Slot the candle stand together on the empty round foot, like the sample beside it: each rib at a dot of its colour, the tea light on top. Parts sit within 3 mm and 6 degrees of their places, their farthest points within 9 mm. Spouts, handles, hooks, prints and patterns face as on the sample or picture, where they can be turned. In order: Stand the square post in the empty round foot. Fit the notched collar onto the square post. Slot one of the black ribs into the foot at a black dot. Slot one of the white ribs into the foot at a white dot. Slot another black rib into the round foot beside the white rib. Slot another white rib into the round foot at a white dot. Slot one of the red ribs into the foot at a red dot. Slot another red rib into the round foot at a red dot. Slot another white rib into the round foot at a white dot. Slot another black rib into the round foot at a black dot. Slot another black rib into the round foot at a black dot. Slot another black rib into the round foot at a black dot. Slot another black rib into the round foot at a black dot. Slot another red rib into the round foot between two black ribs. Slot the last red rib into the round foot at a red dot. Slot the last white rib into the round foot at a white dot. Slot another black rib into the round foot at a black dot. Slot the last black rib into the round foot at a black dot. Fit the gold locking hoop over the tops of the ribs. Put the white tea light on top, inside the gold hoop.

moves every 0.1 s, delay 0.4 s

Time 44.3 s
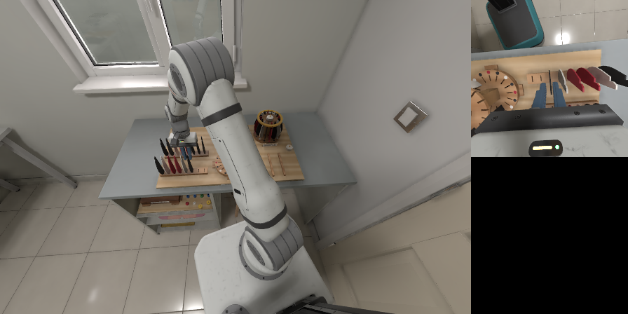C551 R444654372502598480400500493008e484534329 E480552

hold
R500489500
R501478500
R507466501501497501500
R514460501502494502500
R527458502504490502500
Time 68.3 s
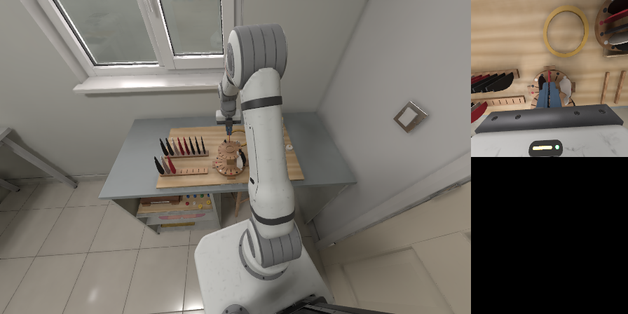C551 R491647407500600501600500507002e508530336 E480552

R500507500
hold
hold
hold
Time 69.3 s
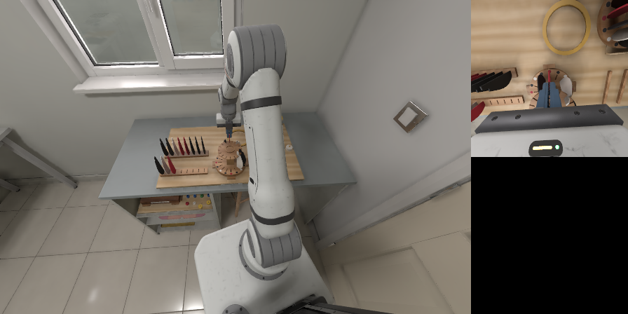C551 R492650405500600501600500507002e508531336 E480552

R500500497502500500500
hold
hold
R500500500500500500500
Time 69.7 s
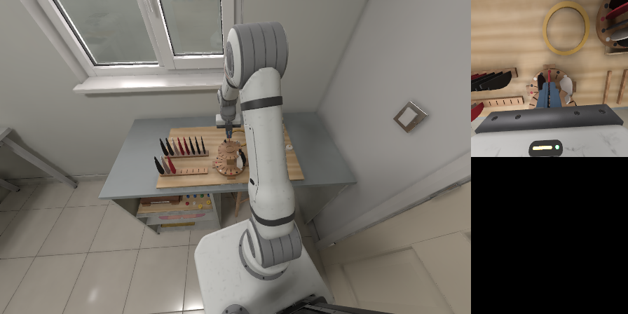C551 R491649404500600505600499507002e508529334 E480552

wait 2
R500502497503500500500
R501504494506500501500
R501508491508500501500
R501512492508500501500
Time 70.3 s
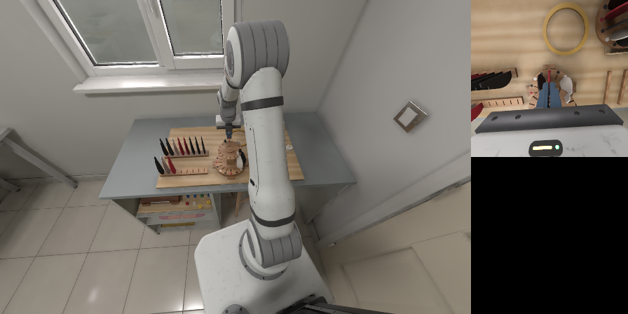C551 R491649403500600507600499507002e508529333 E480552

R500512495
R500509498
hold
hold
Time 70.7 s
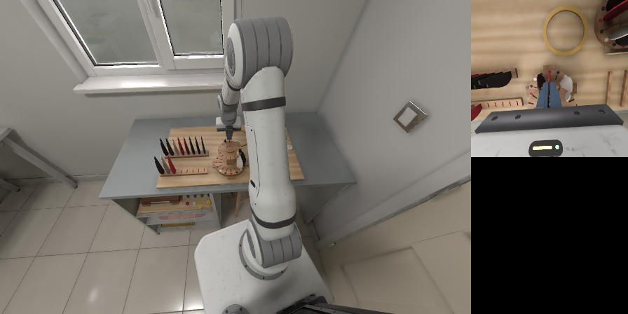C551 R492650401499599514600500507002e509527331 E480552

R500503500
R500501500
R500500500
hold
hold
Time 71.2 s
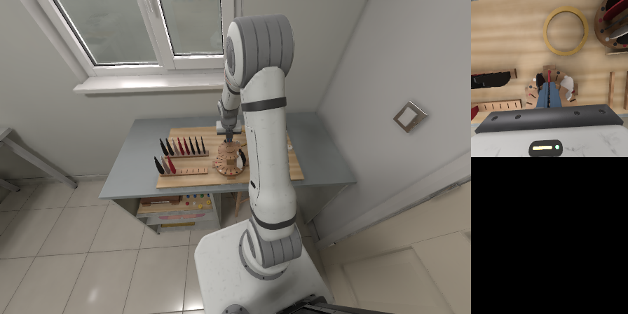C551 R492652400499598519600500507002e508526330 E480552

R500500500500500500510
R500500500500500500507
hold
hold
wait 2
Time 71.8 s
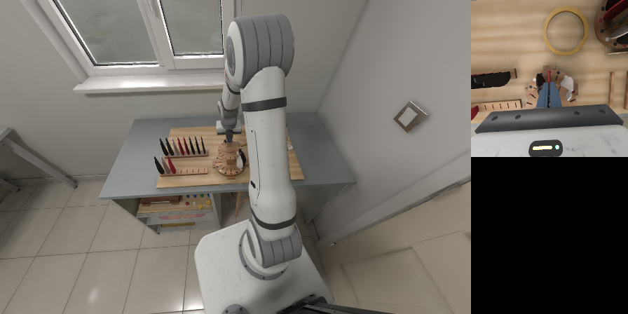C551 R492652400499598518600500507004e509526329 E480552

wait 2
R500487500
R498474499500502501500
R488471494498515503500
R476479490496530505500
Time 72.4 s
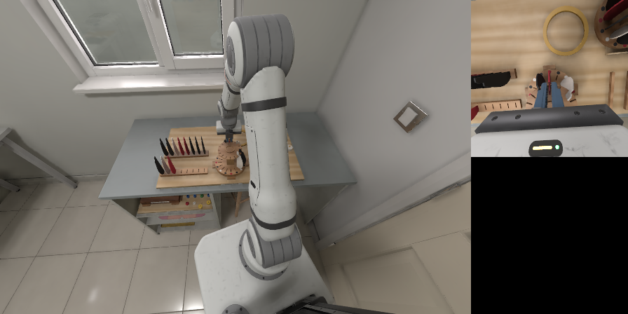C551 R492652400499598518600500507008e509526329 E480552

R466490487494541506500
R463497485493546506512
R462500484493549506500
R461501484493549505500
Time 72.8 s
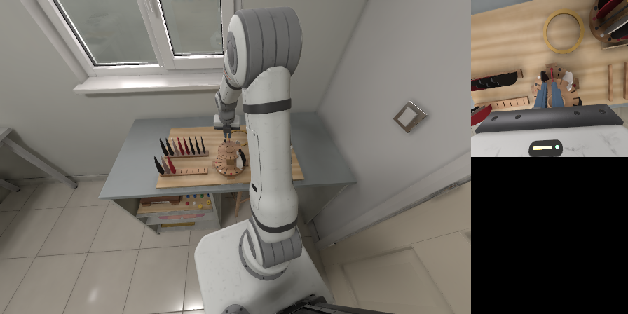C551 R488643399499599517600503493008e509523324 E480552

R461501484493549503500
R462501484493550502500
R461500484494550501500
R461499484494550501500
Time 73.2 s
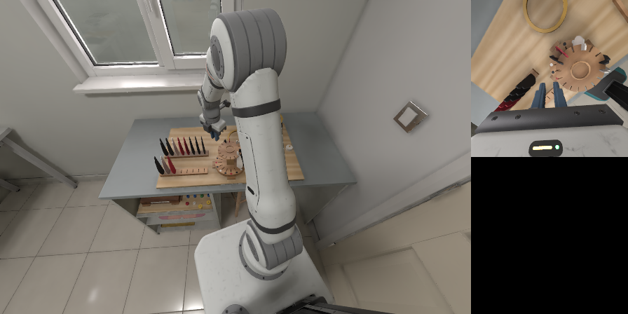C551 R473642392500600509574506432019e503523323 E480552

R462500484494550499500
R462500485494550498500
R461501484494550497500
R461500484494550497500
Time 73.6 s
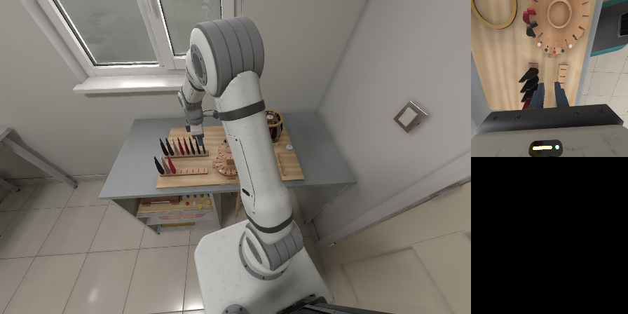C551 R457642386501600500512500401020e496526323 E480552

R462500484494549495500
R462500485494549494500
R465503485494546493500
R469507487495540494500
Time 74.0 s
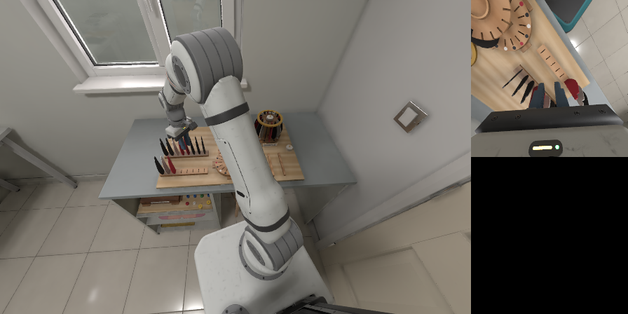C551 R441642379502600491443494418020e488529324 E480552

R479514491497528496500
R488521495498516498500
R497525498499507499500
R501524500500502500480
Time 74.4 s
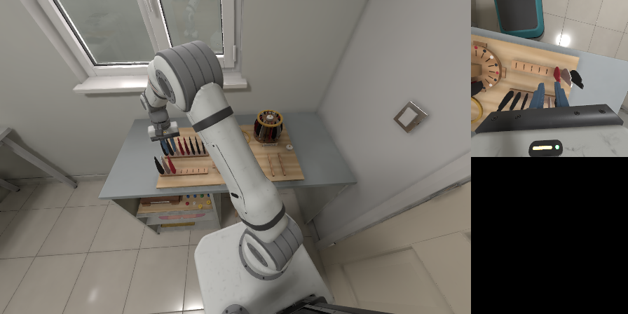C551 R426642373502598482404497472020e479535326 E480552

R503515500
R502505500
hold
hold
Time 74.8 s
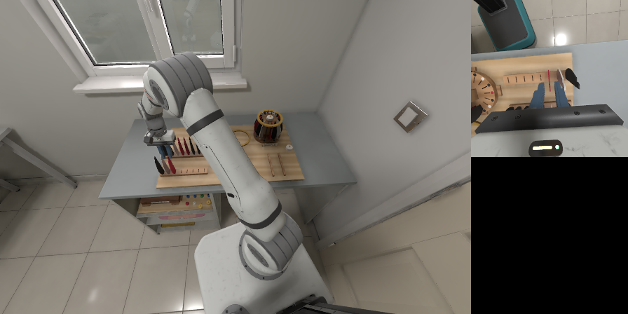C551 R422651371502598480400500493020e473540328 E480552

hold
hold
hold
R500490500
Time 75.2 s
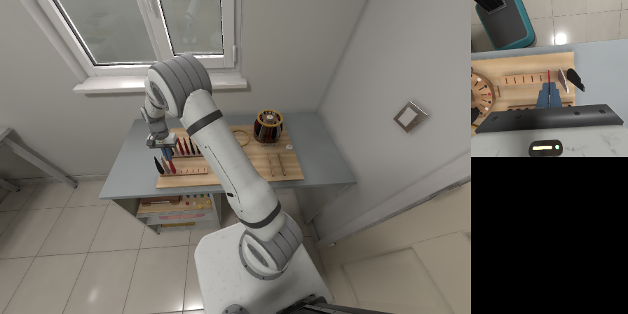C551 R422654371501598480400500493003e473541330 E480552

R501479500
R507468501501497501500
R516463502501493501500
R531466505502487502500
R544473508503482503500
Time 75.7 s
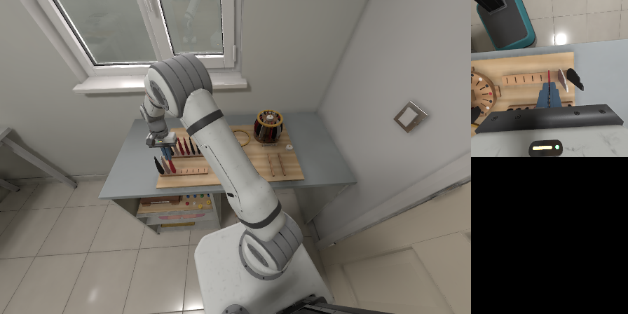C551 R422651371502598480400500492002e473541329 E480552

R551478510504479503500
R552479510504479503500
R551479509504478503500
R552479509504478502500
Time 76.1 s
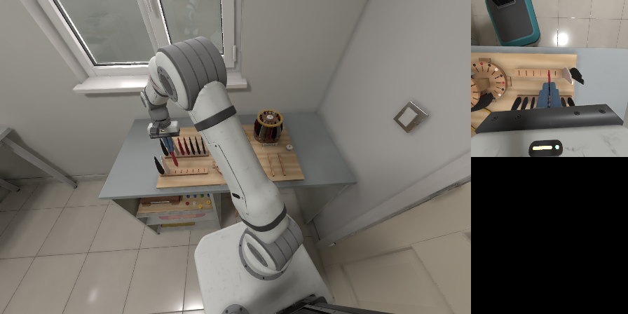C551 R431638373501598483402498479002e481533324 E480552

R552479509504478502500
R551479509504479501500
R551479509504479501500
R552479510504478501500
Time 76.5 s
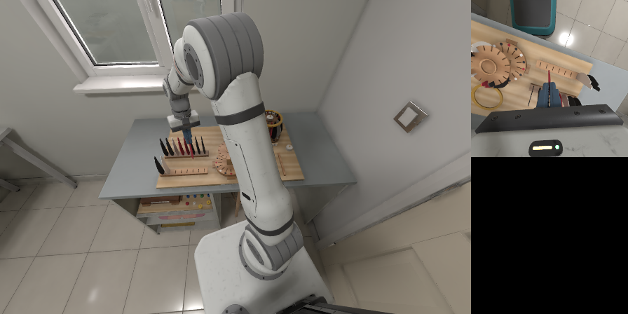C551 R453629377500599488414494450002e494524319 E480552

R552480510504478501500
R552481510504477500500
R553484509503476499500
R554487509502475499500
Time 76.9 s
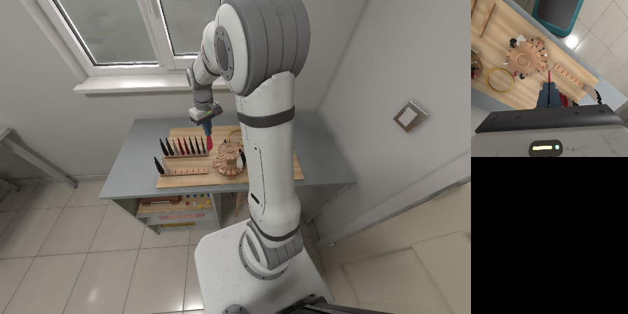C551 R474621380500600494433495426002e506518311 E480552

R555491509501474498500
R554497509501473498500
R547511508500474498500
R536528506500477498500
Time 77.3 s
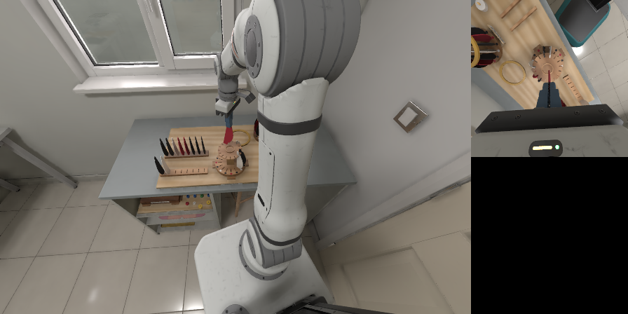C551 R496613384500600498461499408002e515515305 E480552

R516543503500485498500
R498551500500493499500
R488553499
R487552499
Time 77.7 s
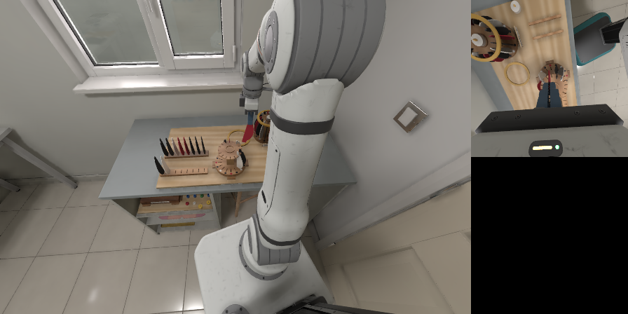C551 R516615388502600499498499400002e520514305 E480552

R489543498
R491531498
R495516499
hold
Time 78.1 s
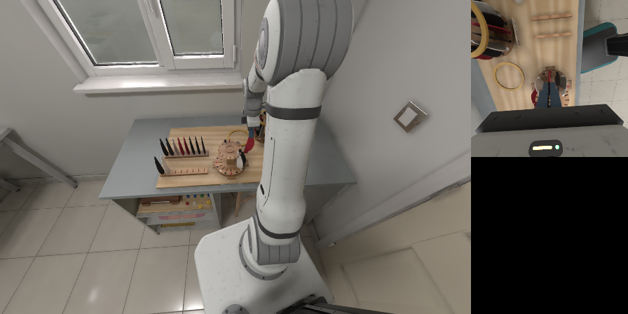C551 R516635388503600499508499400002e520518315 E480552

hold
R500499500
hold
hold
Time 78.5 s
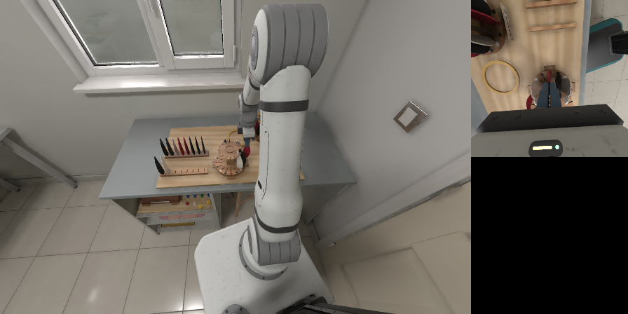C551 R513647387503600499507499400002e518522323 E480552

R497502499
R494505499
R495509499
R498510500
R500507500
hold
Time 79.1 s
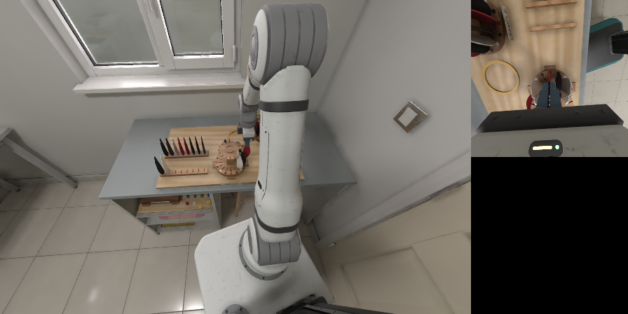C551 R513647387503600499507499400002e518522324 E480552

hold
hold
hold
R499501500500500499500
